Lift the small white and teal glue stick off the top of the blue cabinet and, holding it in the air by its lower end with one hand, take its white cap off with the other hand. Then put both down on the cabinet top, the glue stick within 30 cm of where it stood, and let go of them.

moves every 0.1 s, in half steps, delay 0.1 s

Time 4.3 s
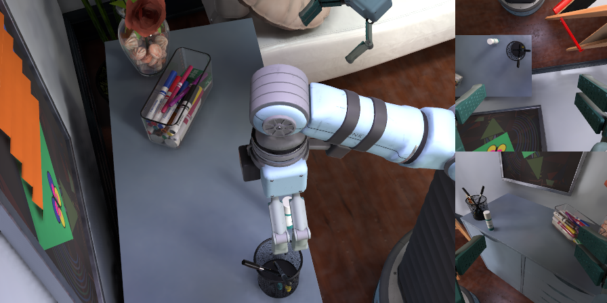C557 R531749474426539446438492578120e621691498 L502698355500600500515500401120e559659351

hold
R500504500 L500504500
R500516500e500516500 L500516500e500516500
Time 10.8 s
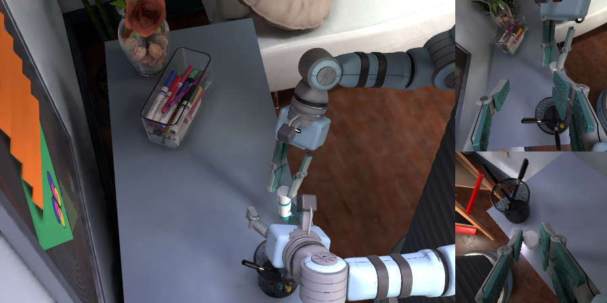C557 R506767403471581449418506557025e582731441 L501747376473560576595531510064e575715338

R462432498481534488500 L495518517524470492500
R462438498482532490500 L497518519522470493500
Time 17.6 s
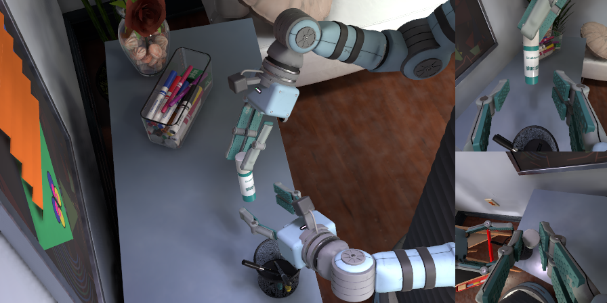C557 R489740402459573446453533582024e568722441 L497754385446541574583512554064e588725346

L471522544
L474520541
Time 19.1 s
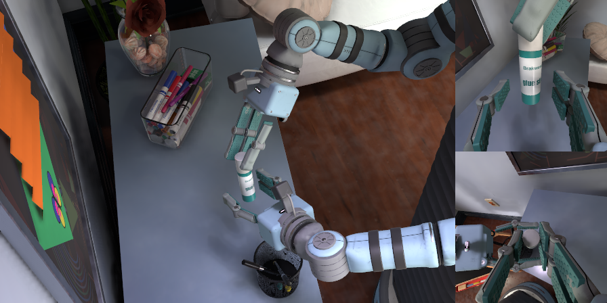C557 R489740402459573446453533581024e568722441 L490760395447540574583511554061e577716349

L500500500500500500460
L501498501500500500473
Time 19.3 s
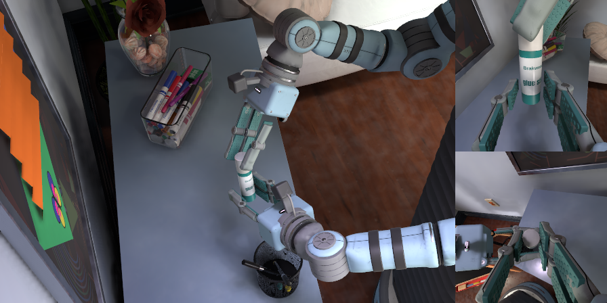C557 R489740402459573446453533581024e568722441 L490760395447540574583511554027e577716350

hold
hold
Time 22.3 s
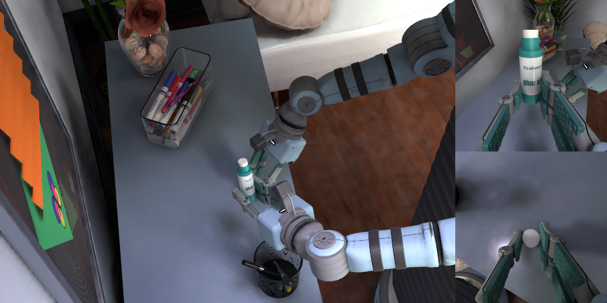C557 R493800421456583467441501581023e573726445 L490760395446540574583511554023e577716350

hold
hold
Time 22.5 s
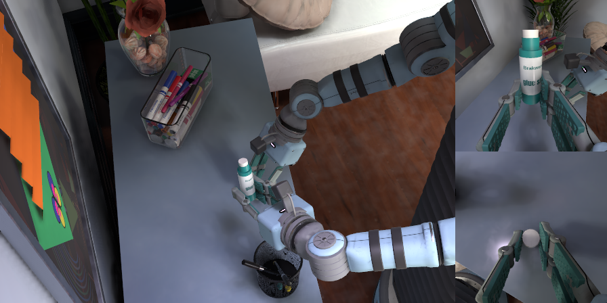C557 R493801421455583467442501581024e572726445 L490759395446540574583511554023e577716350

R500504500500500500500
hold
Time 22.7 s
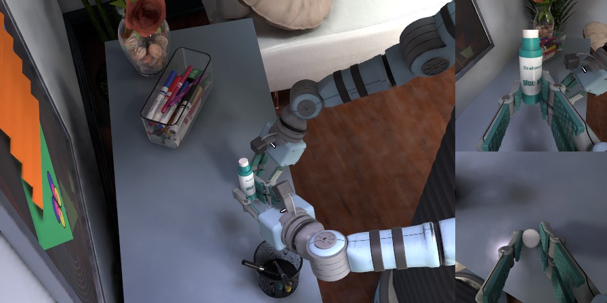C557 R493801421455583467442501581023e572726445 L490759395446540574583511554023e577716350

hold
R500500500
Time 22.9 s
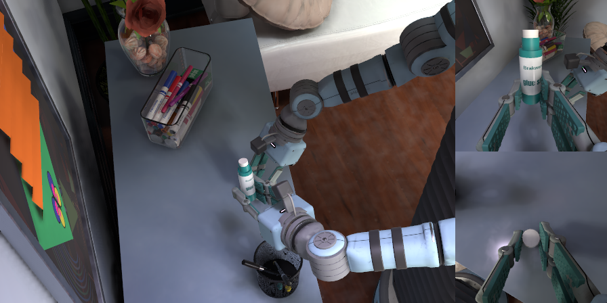C557 R493801421455583467442501581023e572726445 L490759395446540574583511554023e577716350

hold
hold
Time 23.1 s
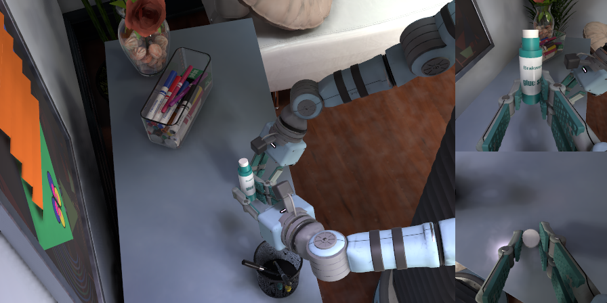C557 R494801421455583467442501581023e573726445 L490760395447540574583511554023e577716350

hold
R500500500
hold
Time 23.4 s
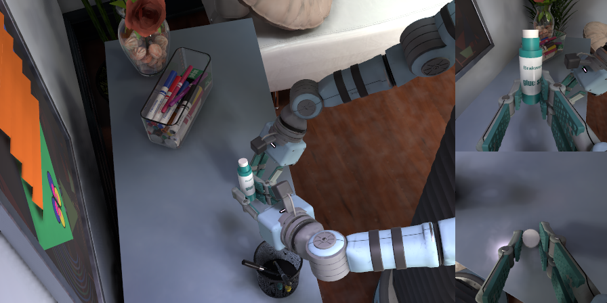C557 R493801421455583467442501581023e573726445 L490760395447540574583511554023e577716350

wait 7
R500500500500500500540
hold
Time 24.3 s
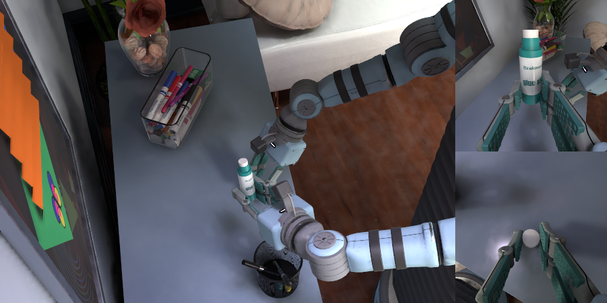C557 R493801421455583467442501581023e573726445 L490760395447540574583511554023e577716350

hold
hold
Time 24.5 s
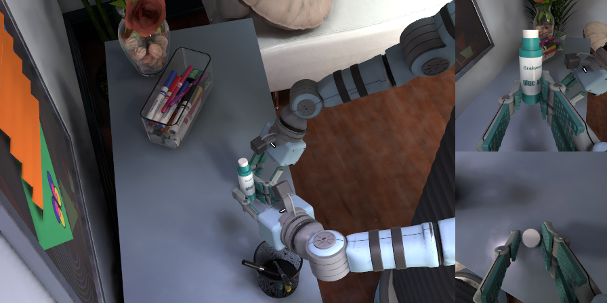C557 R493801421455583467442501581039e573726445 L490760395447540574583511554023e577716350

hold
hold
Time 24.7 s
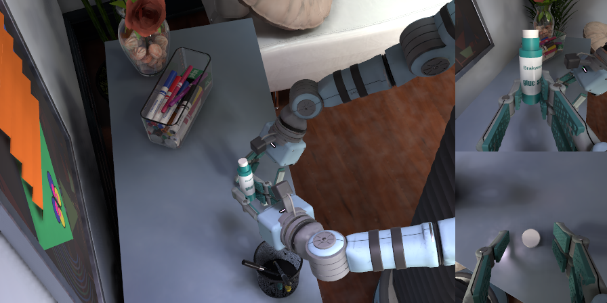C557 R493801421455583467442501581064e573726445 L490760395447540574583511554023e577716350

R503486500
R507456504497500500500
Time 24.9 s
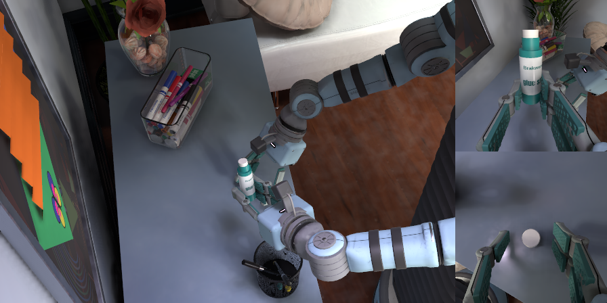C557 R493801421455583467442501581064e573726445 L490760395447540574583511554023e577716350

R512428505494502497500
R513406501490504496500
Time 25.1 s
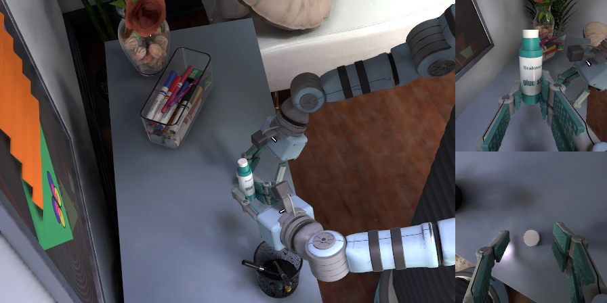C557 R494795422455583466442502581064e576728446 L490760395447540574584511554023e577716350

R511396494486504495500
R508390485481504494500
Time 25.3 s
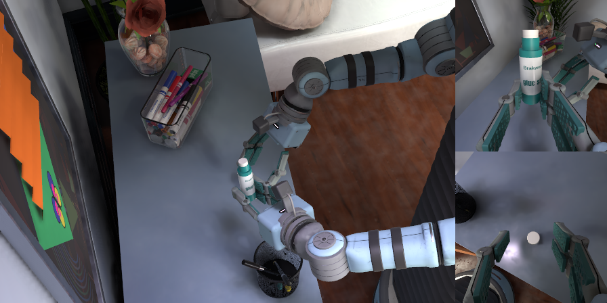C557 R496784422456582464444505582064e580730448 L490759395447540574584511554023e577716350

R506390478478504494500
R501394472478504494500
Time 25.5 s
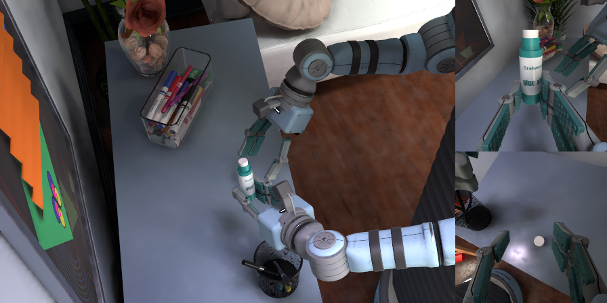C557 R497772420456580460446512583064e581731450 L490759395447540574583511554023e577716350

R498394463480504493500
R495398458481504494500
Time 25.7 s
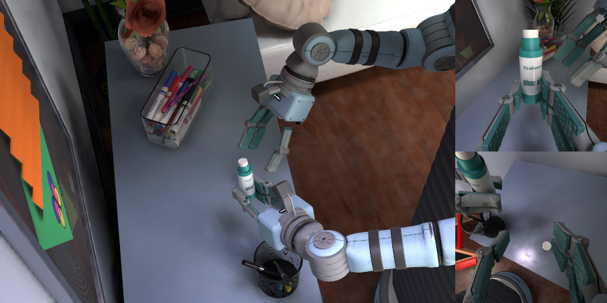C557 R497760417457578455448519583064e580730451 L490760395447540574583511554023e577716350

R489412447481504494500
R477434433483504495500
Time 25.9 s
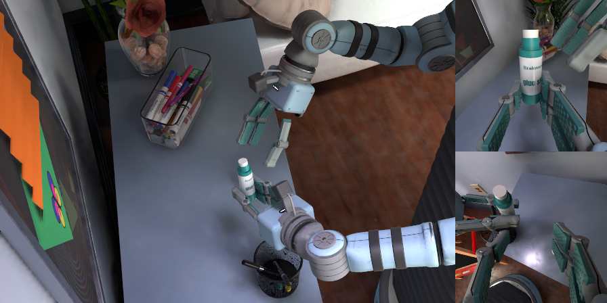C557 R496750412458576451450526583064e577728449 L490760395447540574583511554023e577716350

R471468434487502496500
R473504449
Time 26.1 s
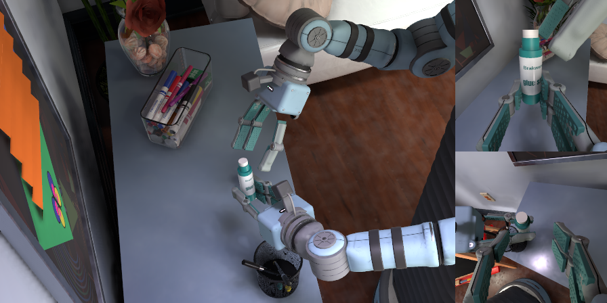C557 R493744405458574447451531582064e573726445 L490760395446540574583511554023e577716350

R483520471497500500500
R492514490
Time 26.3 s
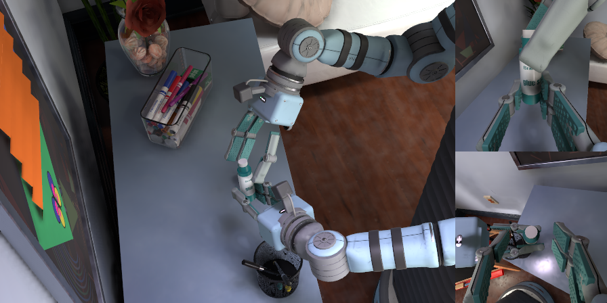C557 R490746400459573446452533581064e570724439 L490760395446540574583511554023e577716350

hold
R501500501
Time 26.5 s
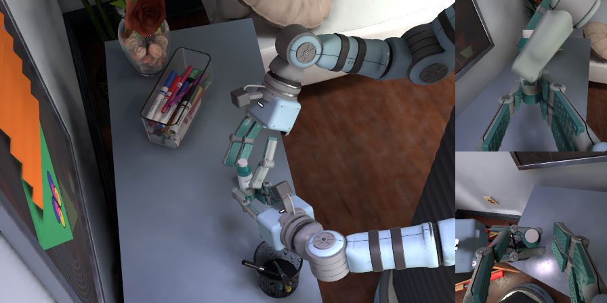C557 R490747400459573446452533581064e570724439 L490760395447540574583511554023e577716350

hold
R501500499500500500460
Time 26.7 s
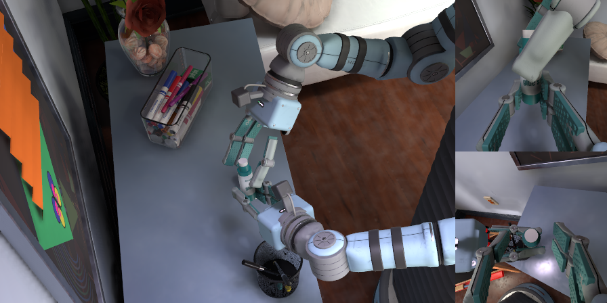C557 R490747400459573446452533581064e570724439 L490760395447540574583511554023e577716350

R500500500500500500460
R500500500500500500460
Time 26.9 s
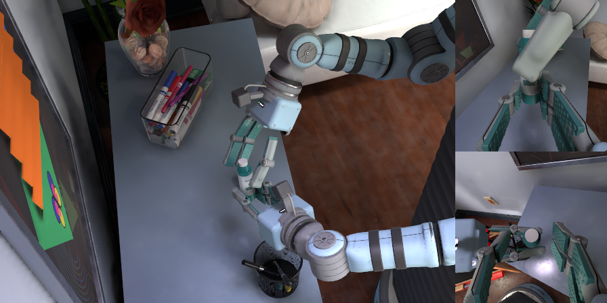C557 R490747399459573446452533581056e570724439 L490760395447540574583511554023e577716350

R500500500500500500460
R500500500500500500471
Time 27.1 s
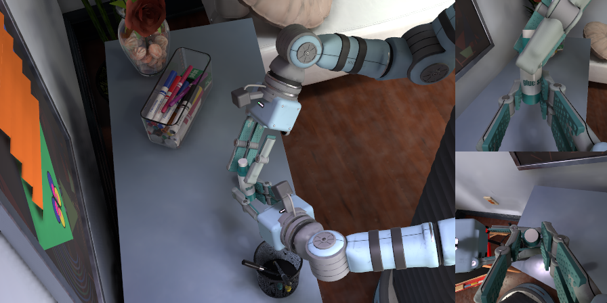C557 R490747400459573446452533581024e570724439 L490760395447540574583511554023e577716350

hold
hold
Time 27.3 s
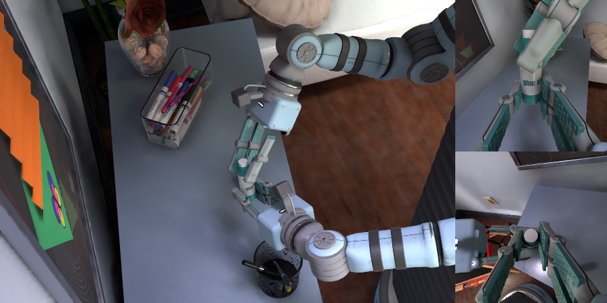C557 R490747400459573446452533581023e570724439 L490760395447540574583511554023e577716350

hold
L500498500500500500540
L500498500500500500540
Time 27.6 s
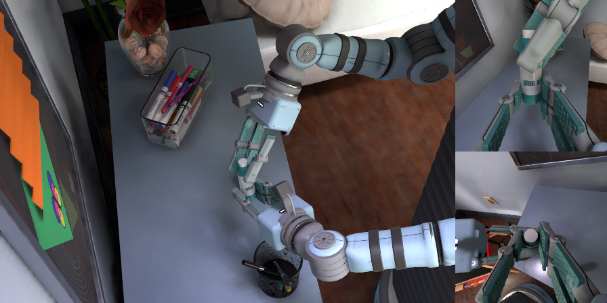C557 R490747400459573446452533581023e570724439 L490760395447540574583511554023e577716350

L501500501500500500539
hold
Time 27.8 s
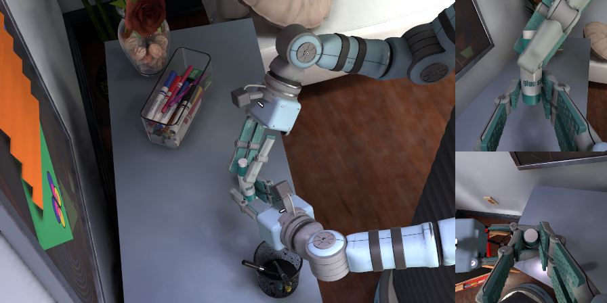C557 R490747400459573446452533581023e570724439 L490759395447540574583511554038e577716350

hold
hold
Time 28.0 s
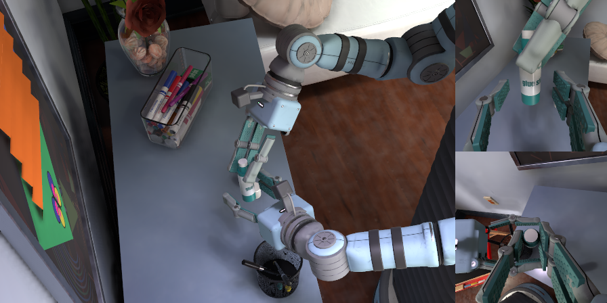C557 R490747400459573446452533581023e570724439 L490760395447540574583511554064e577716350

R498502511 L508494488
R492510536504500501500 L521482468
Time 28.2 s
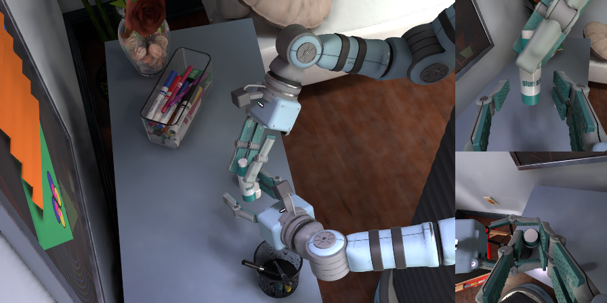C557 R490747400459573446452533581023e570724439 L490759395447540574583511554064e577716350

R486524560511500502500 L535470446
R481542577516502503500 L550462429
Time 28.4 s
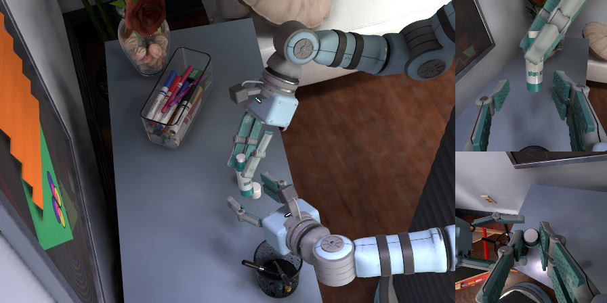C557 R488750407458575448451530582023e569723444 L494756388446541574583511554064e584723348

R482556580517502505500 L554462428
R484568577520502505500 L548466435
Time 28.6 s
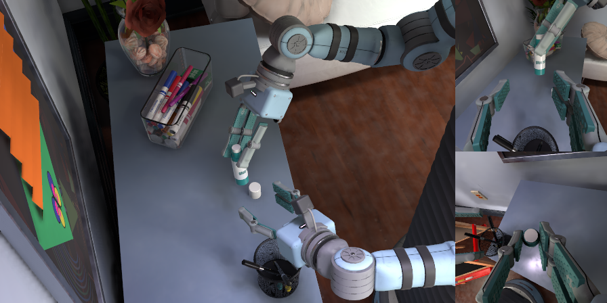C557 R487754413458576451451526583023e569723446 L499753383446541574583511554064e588725346

R484578572522502506500 L534474453
R486586563523502507500 L517488478
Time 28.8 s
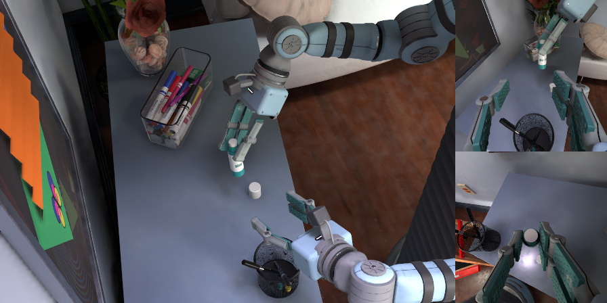C557 R485762421456579457451519585023e569723450 L504749376446541574583512555064e593729342

R489588552522504506500
R491596543522504506500
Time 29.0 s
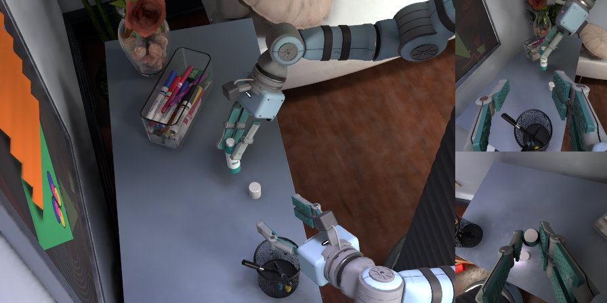C557 R483773428454581464451510587023e569723452 L505748375446540574583511554064e595730340

R494588530517502505500
R498572517513502504500
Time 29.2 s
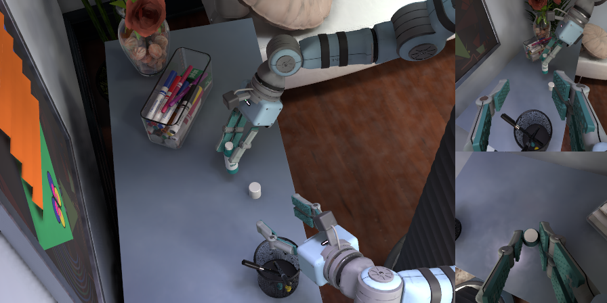C557 R482783432452582469451504587023e568722451 L505748375446540574583511554064e595730340

R500548506509502502500
R501536501
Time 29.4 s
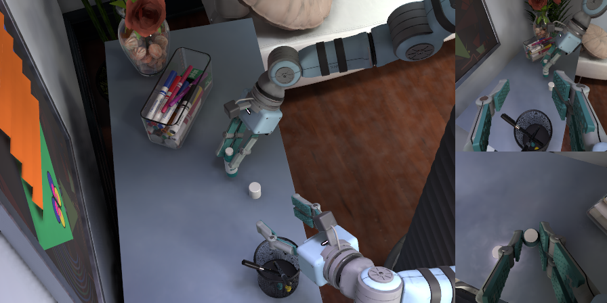C557 R482788433452583472452502588023e567721451 L505748375446540574583511554064e595730340

R501522499503500500500
hold
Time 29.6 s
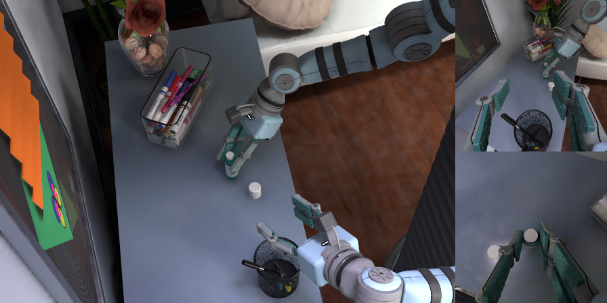C557 R482791433451583473452500588023e565720449 L505748375446540574583511554064e595730340

hold
hold
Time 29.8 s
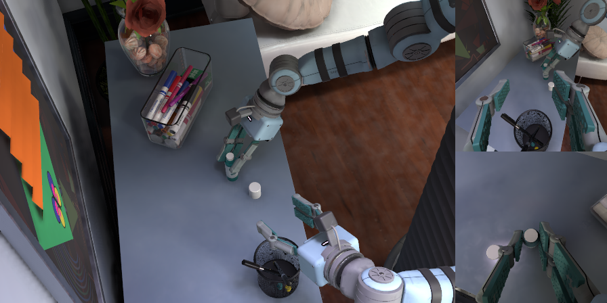C557 R482791433451583473452500588023e565720449 L505748375446540574583511554064e595730340

R501504501500500500540
R501504501500500500540
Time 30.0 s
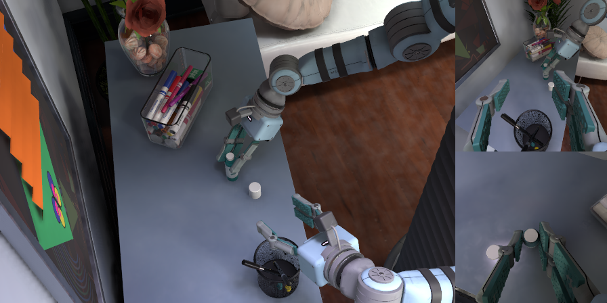C557 R482791433451583473452500588023e565720449 L505748375447540574583511554064e595730340

R500502500501500499540
hold
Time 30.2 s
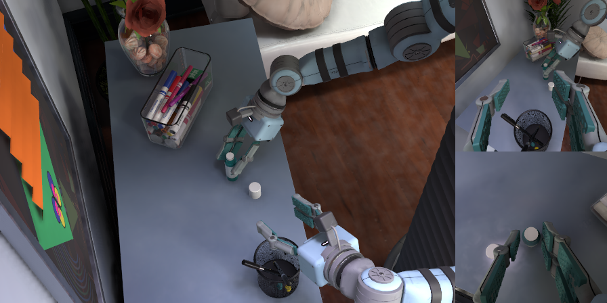C557 R482792433451583473452500588050e565720449 L505748375447540574583511554064e595730340

hold
R501500499
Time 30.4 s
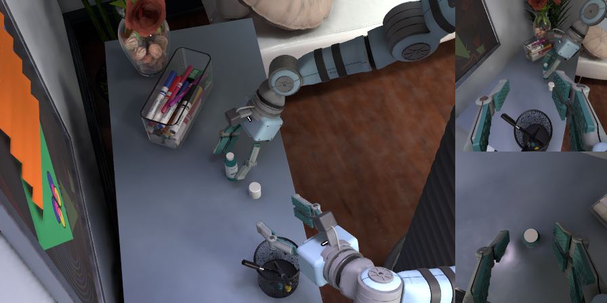C557 R482792433452583473452500588064e565720449 L505748375447540574583511554064e595730340

R504490501
R509468505
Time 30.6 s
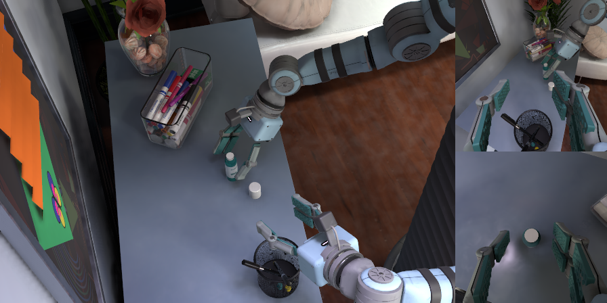C557 R482791433452583473452500588064e566720449 L505748375447540574583511554064e595730340

R518446510
R528430514
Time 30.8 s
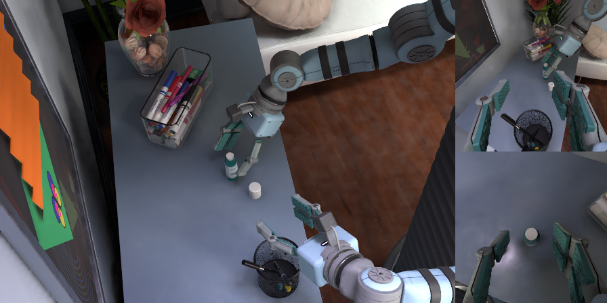C557 R483787433452583474452500588064e568722450 L505749375447540574583511554064e595730340

R532420515
R531418517
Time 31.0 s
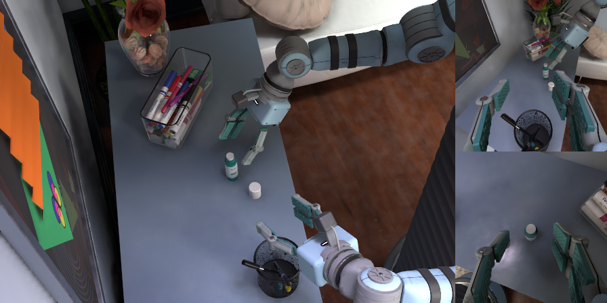C557 R486779435451583474452499588064e573726453 L505748375447540574584511554064e595730340

R531424517
R526440513499498499500
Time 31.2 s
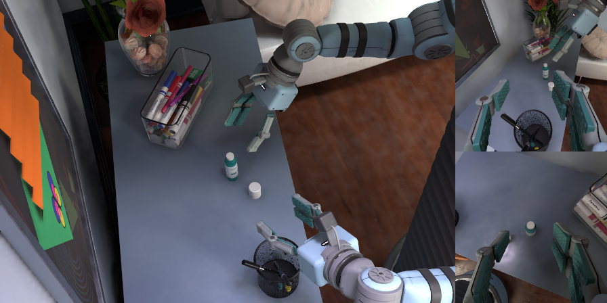C557 R490770437451583474452499588064e577728456 L505748375447540574584511554064e595730340

R517458508
R507480504
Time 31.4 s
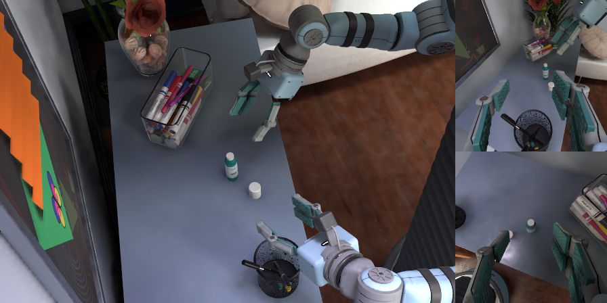C557 R492764439451583474452499588064e579728459 L505748375447540574583511554064e595730340

hold
hold
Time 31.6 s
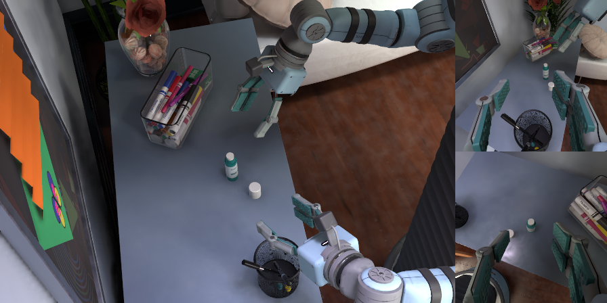C557 R493763439451583473452500588064e579728460 L505748375447540574583511554064e595730340

hold
hold
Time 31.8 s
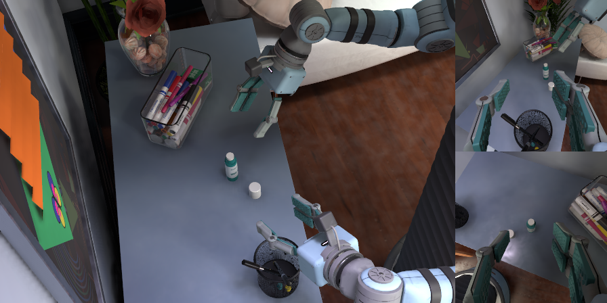C557 R493763439452583473452500588064e579728460 L505748375447540574583511554064e595730340

hold
hold
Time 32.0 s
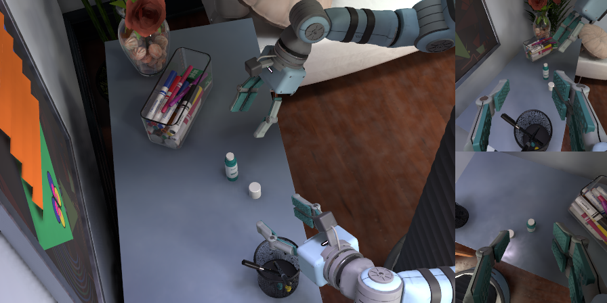C557 R493763439452583473452500587064e579728460 L505748375447540574583511554064e595730340

hold
hold
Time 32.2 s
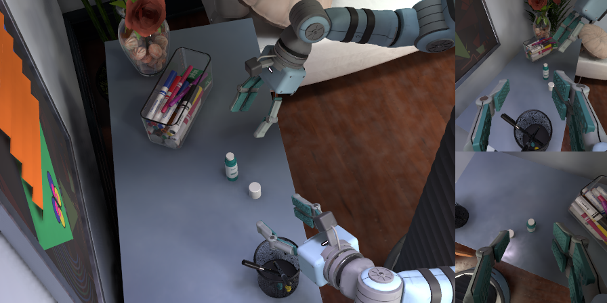C557 R493763439452583473452500587064e579728460 L505748375447540574583511554064e595730340

hold
hold
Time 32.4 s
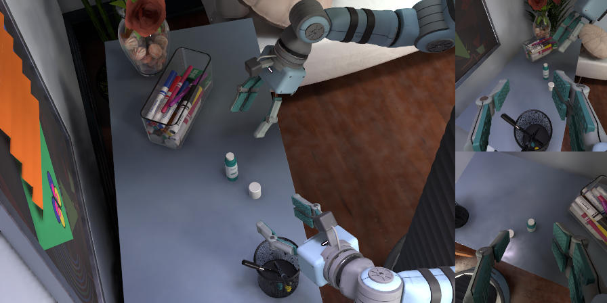C557 R493763439452583473452500587064e579728460 L505748375447540574583511554064e595730340

done
